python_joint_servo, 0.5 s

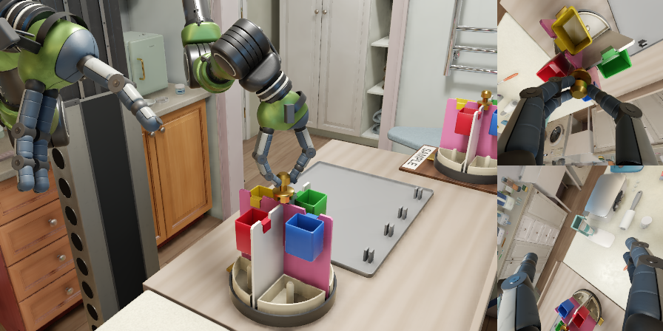R joints 30 18 120 43 -75 119, 631 -432 443, 65 -21 -73, -68 -59 -44, 126, tips 0 -75 146, 12 74 147, -12 74 147. L joints -34 29 84 -38 -99 -98, 609 -60 257, 14 -14 -98, 58 82 -4, 16, tips 0 17 144, 12 -16 146, -12 -16 146. Torso joints 826. Base. Camera 1049 -655 629, -60 68 -43, 76 65 -3
right.servo_j([0.522, 0.319, 2.103, 0.746, -1.309, 2.072])
right.gripper.move(0.126)
right.move_thumb(0.000, -0.075, 0.146)
right.move_index(0.012, 0.074, 0.147)
right.move_middle(-0.012, 0.074, 0.147)
left.servo_j([-0.592, 0.515, 1.459, -0.668, -1.723, -1.711])
left.gripper.move(0.016)
left.move_thumb(0.000, 0.017, 0.144)
left.move_index(0.012, -0.016, 0.146)
left.move_middle(-0.012, -0.016, 0.146)
torso.move(0.826)
base.move(0.000, 0.000, 0.000)

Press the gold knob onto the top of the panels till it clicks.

left.servo_j([-0.588, 0.511, 1.432, -0.655, -1.706, -1.698])
left.gripper.move(0.001)
left.move_thumb(0.000, -0.002, 0.136)
left.move_index(0.012, 0.001, 0.139)
left.move_middle(-0.012, 0.001, 0.139)
